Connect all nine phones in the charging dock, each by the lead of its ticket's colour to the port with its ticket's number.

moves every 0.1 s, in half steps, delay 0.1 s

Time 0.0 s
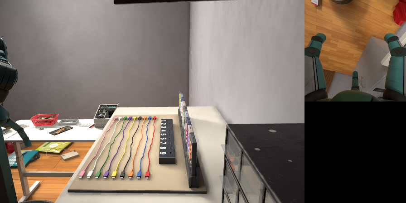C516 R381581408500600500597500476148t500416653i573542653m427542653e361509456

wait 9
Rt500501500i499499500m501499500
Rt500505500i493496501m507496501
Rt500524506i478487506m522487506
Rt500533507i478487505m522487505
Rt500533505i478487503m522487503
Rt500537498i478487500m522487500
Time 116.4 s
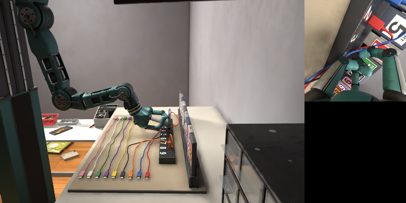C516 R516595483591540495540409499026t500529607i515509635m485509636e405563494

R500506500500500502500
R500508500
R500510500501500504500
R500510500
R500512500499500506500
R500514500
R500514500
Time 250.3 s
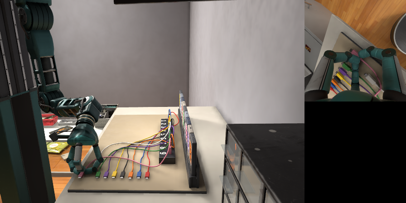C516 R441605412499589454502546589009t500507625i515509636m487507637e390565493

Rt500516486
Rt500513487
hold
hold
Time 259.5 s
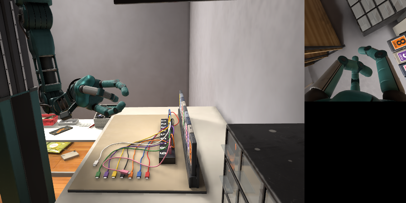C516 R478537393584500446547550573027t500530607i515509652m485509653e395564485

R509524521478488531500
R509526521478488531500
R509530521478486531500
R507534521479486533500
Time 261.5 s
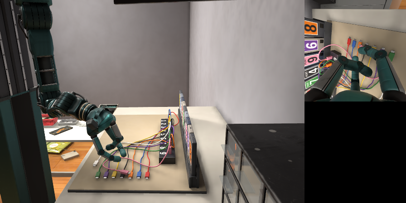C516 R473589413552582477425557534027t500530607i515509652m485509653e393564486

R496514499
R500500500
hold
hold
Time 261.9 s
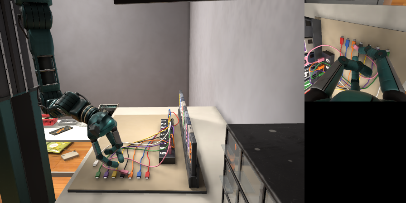C516 R472592412546586479421550535027t500530607i515509652m485509653e394564484

hold
R506506499500500502500t500477520i518511493m482511493
R511510496501500504500t500449530i514508485m487508485
R513514495501500504500t500453525i510506485m490506485
R513514495501502506500i500500490m500500490
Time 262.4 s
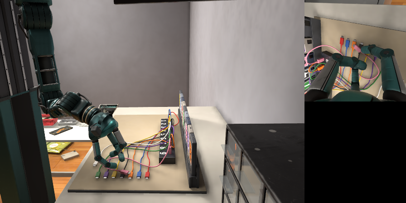C516 R472593412545587480421550535029t500519618i522512649m478513649e395563483

R512514497503502505500t500488502i493496497m506497497
R513514495503500503500i495497499m505497499
R507520496t500500501i496497500m505497500
R502524500500500502500t500499500
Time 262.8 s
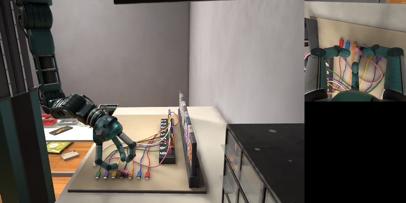C516 R475596411542589481419546537033t500478636i522513637m477513637e397563481

R498524500t500505497i493496496m506496496
R498522500t500501500i498499500m502499500
R500518500t500503498i495497497m506497497
R500514500t500509495i488493492m513492492
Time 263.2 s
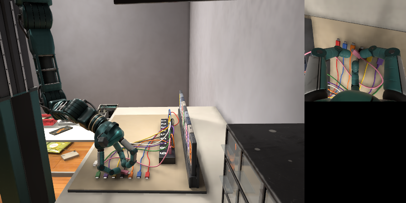C516 R476601411541589481419545537023t500480635i518510635m482510635e398563481

Rt500501499i497498499m503498499
R500502500t500497503i504502504m496502504
Rm495503504
Ri504502503
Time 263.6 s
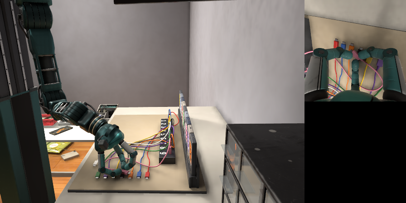C516 R476602411541589481419545537018t500482634i515509634m486508634e398563481

Rt500503501i498499501m502499501
Rt500506500i496498500m505497500
Ri495497500
Rt500505499i495497499m505497499
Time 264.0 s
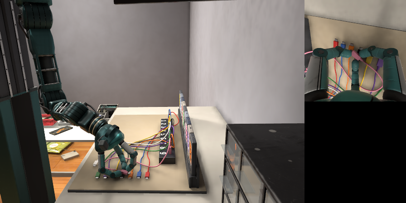C516 R476603411541589481419545537019t500483637i516509637m484509637e398563481

Rt500504500i495497500m505497500
Rt500501499i497498498m504498498
Rt500506495i489494491m512493490
Rt500511490i481489482m519489481
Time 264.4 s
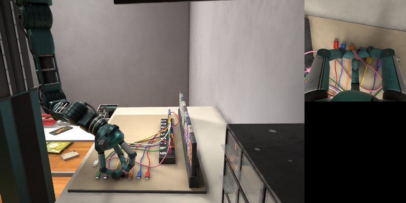C516 R476602411541589481419545537012t500488636i514508638m487508638e398563481

Rt500513489i477487478m523487477
Rt500508493i477487477m523487477
Rt500502500i478487479m522487479
Rt500497504i480488482m520488481
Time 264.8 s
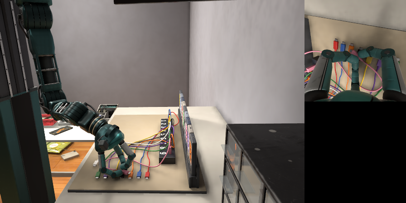C516 R476603411541589481419545537004t500500625i514508637m487508637e398563481

Rt500495505i482489484m518490484
Rt500489509i495497499m504498499
Rt500491508i494497499
Ri493496498m505497498
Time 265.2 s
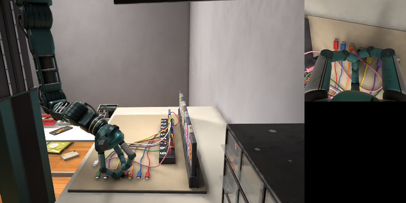C516 R476603411541589481419545537006t500497630i514508637m487508638e398563481

Rm506497497
Ri492496496m507496496
Rt500502508
Rt500513503
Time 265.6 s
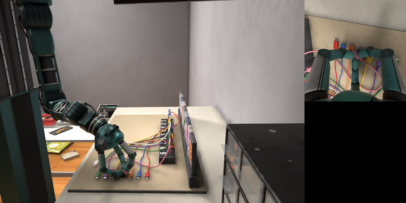C516 R476602411541589481419545537011t500489637i513508639m487508639e398563481

Rt500519493
Rt500524482
Rt500523481
Rt500520479
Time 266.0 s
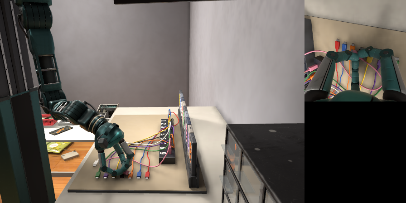C516 R476601411542589481419546537007t500506634i513508639m487508639e398563481

Rt500517478
Rt500511484
Rt500505492
hold
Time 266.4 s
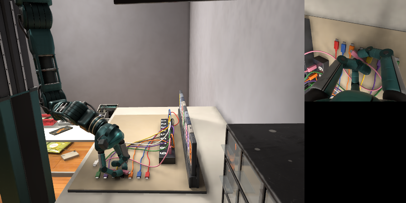C516 R476602411541589481419545537023t500529607i513508639m487508639e398563481

hold
hold
hold
hold
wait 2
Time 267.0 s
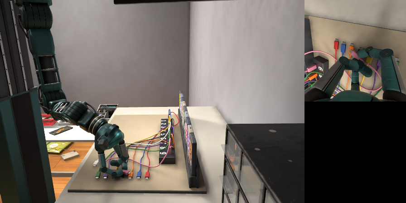C516 R476602411541589481419545537023t500530606i513507639m487508639e398563481

hold
R500498500
R500494500
R500486500
R500480500
R500476502
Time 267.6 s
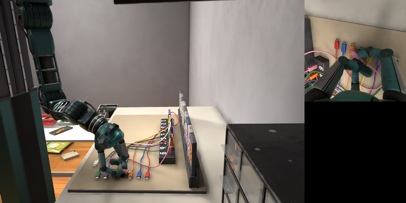C516 R476601411541589481419545537023t500530606i513507639m487508639e398563481

R500474500
R500478500
R500480500
R500488500
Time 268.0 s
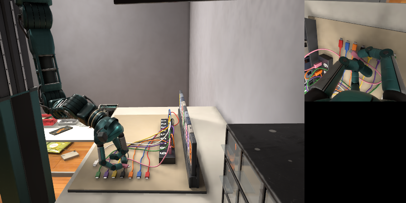C516 R476596411541589481419545537023t500530606i513507639m487508639e398563480

hold
hold
R507474505495500485500
R516446509489498470500
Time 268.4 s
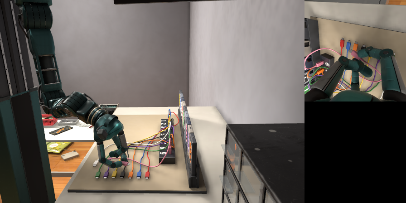C516 R476595411541589481419545537024t500530606i513508639m487508639e398563480

R523434513488500462500
R528434514489502459500
R528436516493504460500
R528436514495506460500
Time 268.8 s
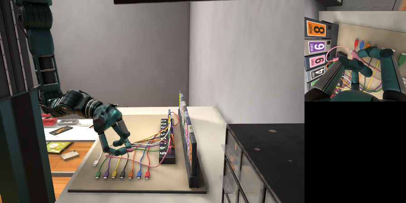C516 R481582413561575474432566533024t500530606i513508639m486508639e394564485

R523436513497508460500
R519438512502512461500
R512440510504514462500
R508442509506514462500
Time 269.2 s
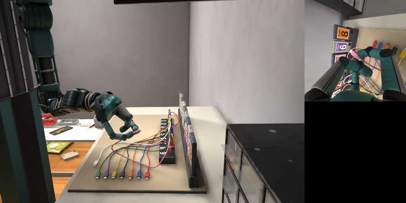C516 R486569415577556469455582535024t500530606i513508639m486508639e392565489

R501450506510516463500
R498454502515516466500
R496460501518516468500
R492464502520516469500
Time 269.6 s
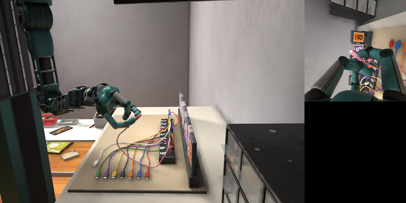C516 R487558416585537463481588544024t500530606i513508639m486508639e389565492

R490470500522516471500
R490474500525516472500
R487482499527516474500
R488488501527514476500
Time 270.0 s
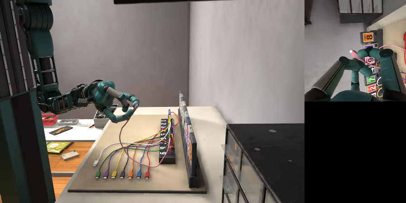C516 R485551416587524458505582558024t500530606i513508639m486508639e388565494

R488492501527514476500
R490496502530512477500
R490500502532512477500
R491504504532510479500
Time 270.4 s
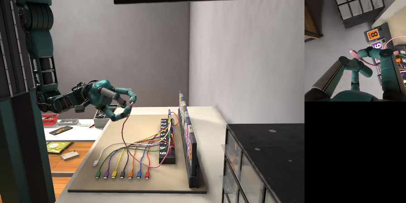C516 R482549416587518454524566571024t500530606i513508639m486508639e386565496

R493508506532508479500
R495508507534508478500
R500508510534508478500
R503510512532506479500
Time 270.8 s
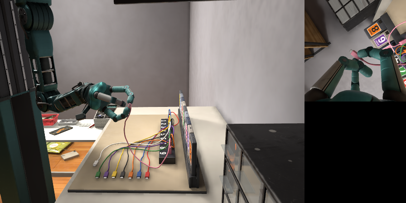C516 R481550417586515452538543582024t500530606i513508639m486508639e385565496

R504510511532504479500
R505510513534504478500
R509508514534502478500
R512508516534502478500
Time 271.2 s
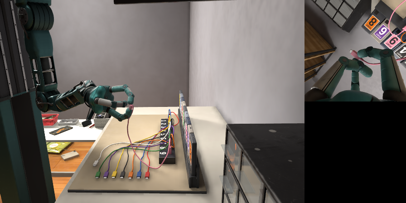C516 R482552420587512452546516587024t500530606i513508639m486508639e385565496

R516506515532500477500
R518504517531500475500
R522500516529500473500
R524496515529498473500
